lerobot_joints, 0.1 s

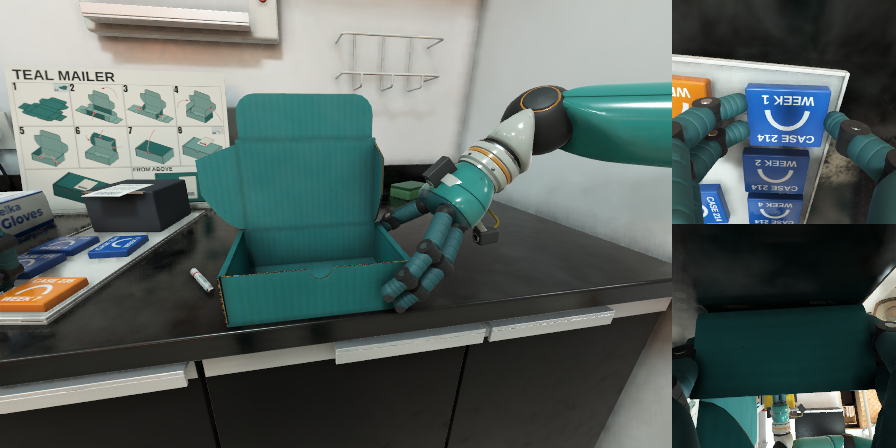R joints 62 52 -48 89 111 -65 -151, 485 -76 28, -9 73 -67, -99 -12 0, 112, tips 0 -66 147, 12 61 148, -12 65 148. L joints 68 82 -62 99 89 -79 -57, 471 388 21, 5 1 -100, 0 100 1, 55, tips 0 39 145, 12 -34 146, -12 -33 146. Torso joints 471. Base. Head -3 20. Camera 200 -5 182, 94 -5 -34, -6 -100 0
{"right_j1.pos": 61.6, "right_j2.pos": 52.3, "right_j3.pos": -48.4, "right_j4.pos": 89.4, "right_j5.pos": 110.7, "right_j6.pos": -65.4, "right_j7.pos": -151.5, "right_grip.pos": 89, "right_thumb_x.pos": 0.0, "right_thumb_y.pos": -65.7, "right_thumb_z.pos": 147.1, "right_index_x.pos": 11.5, "right_index_y.pos": 61.0, "right_index_z.pos": 148.4, "right_middle_x.pos": -11.5, "right_middle_y.pos": 65.2, "right_middle_z.pos": 148.2, "left_j1.pos": 68.2, "left_j2.pos": 81.9, "left_j3.pos": -61.6, "left_j4.pos": 98.9, "left_j5.pos": 88.7, "left_j6.pos": -78.7, "left_j7.pos": -56.9, "left_grip.pos": 44, "left_thumb_x.pos": 0.0, "left_thumb_y.pos": 38.7, "left_thumb_z.pos": 145.1, "left_index_x.pos": 11.5, "left_index_y.pos": -34.0, "left_index_z.pos": 146.0, "left_middle_x.pos": -11.5, "left_middle_y.pos": -33.5, "left_middle_z.pos": 146.5, "t1.pos": 470.5, "forward.pos": 0.0, "left.pos": 0.0, "turn_left.pos": 0.0, "pan.pos": -3.3, "tilt.pos": 20.1}

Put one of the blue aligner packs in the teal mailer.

{"right_j1.pos": 61.8, "right_j2.pos": 52.3, "right_j3.pos": -48.5, "right_j4.pos": 89.4, "right_j5.pos": 110.5, "right_j6.pos": -65.4, "right_j7.pos": -151.4, "right_grip.pos": 77, "right_thumb_x.pos": 0.0, "right_thumb_y.pos": -43.0, "right_thumb_z.pos": 150.7, "right_index_x.pos": 11.5, "right_index_y.pos": 37.1, "right_index_z.pos": 150.4, "right_middle_x.pos": -11.5, "right_middle_y.pos": 47.7, "right_middle_z.pos": 152.1, "left_j1.pos": 67.9, "left_j2.pos": 81.8, "left_j3.pos": -61.6, "left_j4.pos": 98.8, "left_j5.pos": 89.0, "left_j6.pos": -78.3, "left_j7.pos": -57.2, "left_grip.pos": 32, "left_thumb_x.pos": 0.0, "left_thumb_y.pos": 19.0, "left_thumb_z.pos": 142.2, "left_index_x.pos": 11.5, "left_index_y.pos": -23.0, "left_index_z.pos": 145.1, "left_middle_x.pos": -11.5, "left_middle_y.pos": -21.4, "left_middle_z.pos": 144.5, "t1.pos": 470.3, "forward.pos": -0.2, "left.pos": -0.1, "turn_left.pos": 0.0, "pan.pos": -3.3, "tilt.pos": 20.1}
